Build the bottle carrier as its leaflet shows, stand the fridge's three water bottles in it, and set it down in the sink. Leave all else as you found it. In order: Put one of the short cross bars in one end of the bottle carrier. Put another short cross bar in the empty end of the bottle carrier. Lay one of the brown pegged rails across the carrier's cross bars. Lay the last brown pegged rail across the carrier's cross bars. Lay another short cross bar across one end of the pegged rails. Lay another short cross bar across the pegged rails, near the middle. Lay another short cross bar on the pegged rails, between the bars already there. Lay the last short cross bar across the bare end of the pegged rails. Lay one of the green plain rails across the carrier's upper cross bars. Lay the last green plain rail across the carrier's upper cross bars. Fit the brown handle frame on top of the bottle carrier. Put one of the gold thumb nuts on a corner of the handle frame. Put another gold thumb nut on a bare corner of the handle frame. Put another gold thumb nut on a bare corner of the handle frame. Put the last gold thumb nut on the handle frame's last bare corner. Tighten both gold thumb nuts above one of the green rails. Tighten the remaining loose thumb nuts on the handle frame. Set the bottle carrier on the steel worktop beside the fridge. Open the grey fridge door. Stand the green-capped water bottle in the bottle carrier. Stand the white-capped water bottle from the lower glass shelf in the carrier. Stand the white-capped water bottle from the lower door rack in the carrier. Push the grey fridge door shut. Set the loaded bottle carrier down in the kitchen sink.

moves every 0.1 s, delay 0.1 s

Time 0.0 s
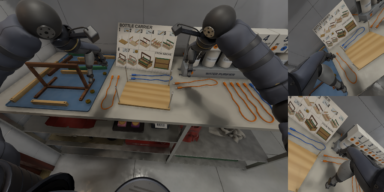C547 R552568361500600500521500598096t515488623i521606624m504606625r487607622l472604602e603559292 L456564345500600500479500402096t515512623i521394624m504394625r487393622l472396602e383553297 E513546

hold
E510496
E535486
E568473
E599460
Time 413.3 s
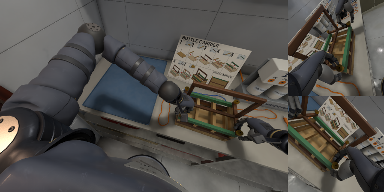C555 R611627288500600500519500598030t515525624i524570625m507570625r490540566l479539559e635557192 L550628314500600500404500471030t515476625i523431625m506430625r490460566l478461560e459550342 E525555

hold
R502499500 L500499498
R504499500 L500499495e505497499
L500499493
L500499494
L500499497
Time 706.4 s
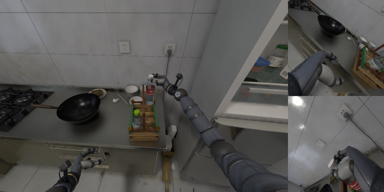C539 R513590408404500529529500596021t515527624i524564626m506563625r490543556l478542551e581613300 L445647311567551554571479432056t515489625i524418626m506417626r490460566l478461559e424629189 E487539

hold
hold
hold
R502502499
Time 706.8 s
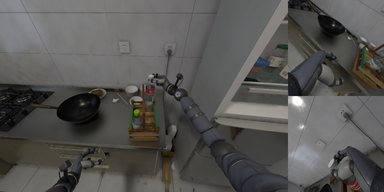C539 R513590408404500529529500596021t515527624i524564625m506563625r490543556l478542551e581613300 L445647311567551554571479432056t515489625i524418626m506417626r490460566l478461559e424629189 E487539

R503506498
R504510497
R504511498
R503511498
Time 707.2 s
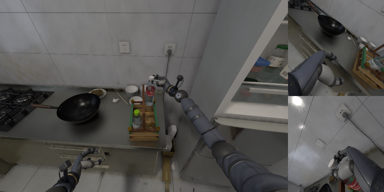C539 R514593408404500529529500596021t515527624i524564625m506563625r490543556l478542551e583614299 L445647311567551554571479432056t515489625i524418626m506417626r490460566l478461559e424629189 E487539

R501509499
R500506499
hold
hold
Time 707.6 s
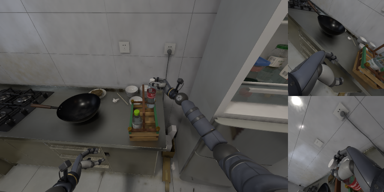C539 R515597407404500529529500596021t515527624i524564626m506563625r490543556l478542551e583614297 L445647311567551554571479432056t515489625i524418626m506417626r490460566l478461559e424629189 E487539

R499498500t505520494i498488496
hold
R500501500
R500504499
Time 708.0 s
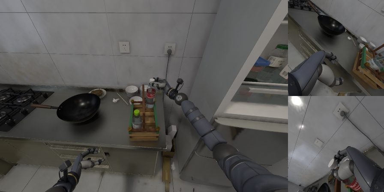C539 R515597407404500529529500596021t515527624i523564625m506562625r490543556l478542551e583614298 L445647311567551554571479432056t515489625i524418626m506417626r490460566l478461559e424629189 E487539

R500505499
R499504499
R497503500
R496503500
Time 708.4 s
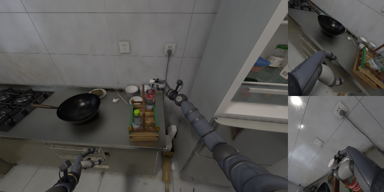C539 R514599407404500529529500596021t516527624i523564625m506562625r490543556l478542551e583615297 L445647311567551554571479432056t515489625i524418626m506417626r490460566l478461559e424629189 E487539

R497503500e500498501
R499504500
R500505500
R500505500
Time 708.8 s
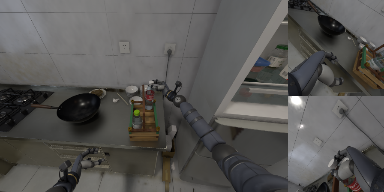C539 R513601408404500529529500596021t516527624i523564625m506562625r490543556l478542551e583615297 L445647311567551554571479432056t515489625i524418626m506417626r490460566l478461559e424629189 E487539

R500505501
R501505502
R500505502t503520494
R500504501
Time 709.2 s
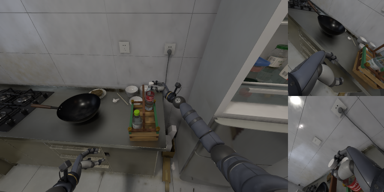C539 R513604408404500529529500596021t516527624i523564625m506562625r490543556l478542551e581616297 L445647311567551554571479432056t515489625i524418626m506417626r490460566l478461559e424629189 E487539

R500504501
R501505500
R500505500
R500505499
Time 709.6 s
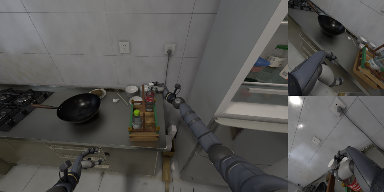C539 R513606409404500529529500596021t515527624i523564625m506562625r490543556l478542551e579617297 L445647311567551554571479432056t515489625i524418626m506417626r490460566l478461559e424629189 E487539

R500505500
R500505500
R500504499
hold
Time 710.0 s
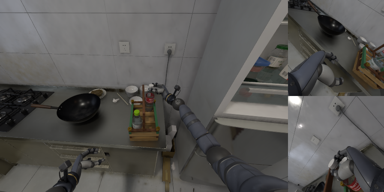C539 R513609409404500529529500596021t515527624i523564625m506562625r490543556l478542551e577618296 L445647311567551554571479432056t515489625i524418626m506417626r490460566l478461559e424629189 E487539

hold
hold
hold
R498502497
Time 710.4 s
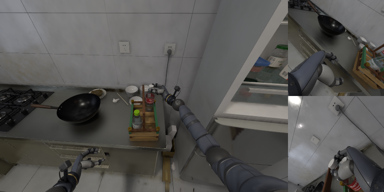C539 R513609409404500529529500596021t515527624i523564625m506562625r490543556l478542551e577618296 L445647311567551554571479432056t515489625i524418626m506417626r490460566l478461559e424629189 E487539

R497506494e503503496
R498514493
R500521496
R500526499
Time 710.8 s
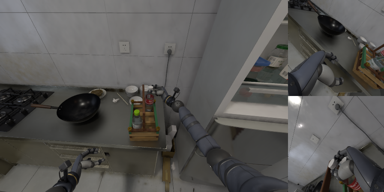C539 R513612407404500529529500596021t515527624i523564625m506562625r490543556l478542551e577620294 L445647311567551554571479432056t515489625i524418626m506417626r490460566l478461559e424629189 E487539

R500523500
R501518501
R501512502
R502509502
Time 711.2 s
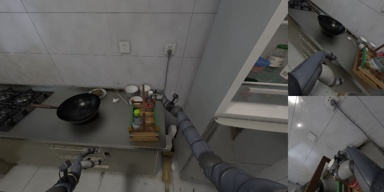C539 R513622407404500529529500596021t514527624i523564625m506562625r490543556l478542551e569623292 L445647311567551554571479432056t515489625i524418626m506417626r490460566l478461559e424629189 E487539

R501508502
R498506502
R494505501
R495505500
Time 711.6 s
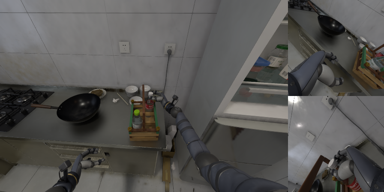C539 R513625408404499529529500596021t516527624i523564625m506562625r490543556l478542551e565623293 L445647312567551554571479432056t515489625i524418626m506417626r490460566l478461559e424629189 E487539

Rt501520494m500492497
hold
hold
R500500501500500500500
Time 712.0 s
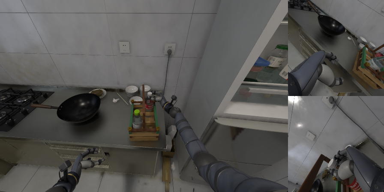C539 R512625408404499529529500596021t516527624i523564625m507562625r490543556l478542551e564623293 L445647312567551554571479432056t515489625i524418626m506417626r490460566l478461559e424629189 E487539

hold
hold
hold
hold
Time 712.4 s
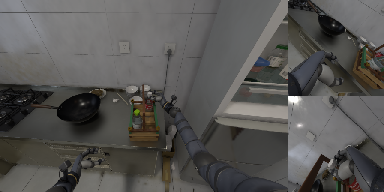C539 R511625408404499529529500596021t516527624i523564625m507562625r490543556l478542551e564623293 L445647311567551554571479432056t515489625i524418626m506417626r490460566l478461559e424629189 E487539

R500499500
hold
hold
hold
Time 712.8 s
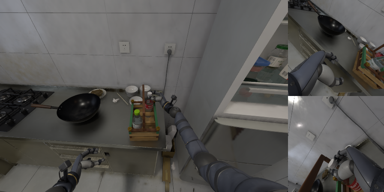C539 R511625408404499529529500596021t516527624i523564625m507562625r490543556l478542551e564623293 L445647311567551554571479432056t515489625i524418626m506417626r490460566l478461559e424629189 E487539

hold
hold
hold
hold
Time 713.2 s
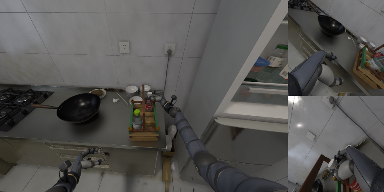C539 R511625408404499529529500596021t515527624i523564625m507562625r490543556l478542551e565623293 L445647311567551554571479432056t515489625i524418626m506417626r490460566l478461559e424629189 E487539

R500500500t501518495i499489497m499494498
Rt500508498i500495499m500497499
Rt500499500i500501500m501500500
Rt500498500i499502500m500502500
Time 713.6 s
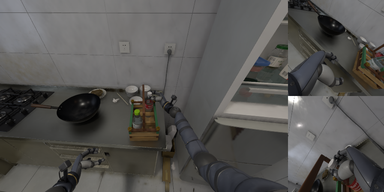C539 R511625408404499529529500596023t515526624i524564626m507562625r490543556l478542551e564623293 L445647311567551554571479432056t515489625i524418626m506417626r490460566l478461559e424629189 E487539

Rt500498500i499503500m500503500
Rt500497500i500504500m500504500
Rt500491500i500510500m500511500r500499502l500499501
Rt500484500i500515500m500516500r500498506l501498505
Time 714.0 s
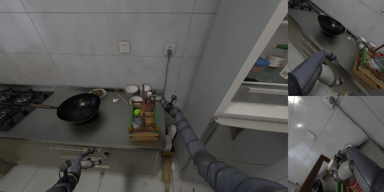C539 R511625408404499529529500596031t515522624i523569626m507567625r490543556l478542551e564623293 L445647311567551554571479432056t515489625i524418626m506417626r490460566l478461559e424629189 E487539

Ri500512500m499514500r500499504l500499504
Rt500494500l500499503
Rt500501500r500498504l500500502
Rt500503500
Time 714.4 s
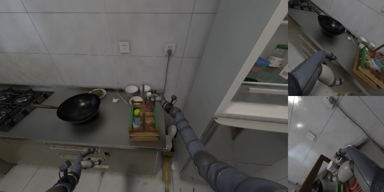C539 R511625408404499529529500596059t515509624i523582626m506582625r490541561l478540555e564623293 L445647311567551554571479432056t515489625i524418626m506417626r490460566l478461559e424629189 E487539

Rl501500502
Rr500500502
Rl500500502
Rr500501501l500500502
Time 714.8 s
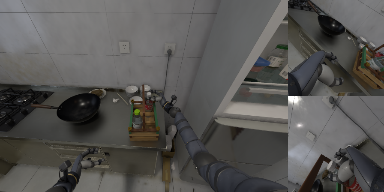C539 R511625408404499529529500596056t515511624i523582626m506583625r490539565l479540558e564623293 L445647311567551554571479432056t515489625i524418626m506417626r490460566l478461559e424629189 E487539

hold
R506501498
R515502495499500499500
R526500492
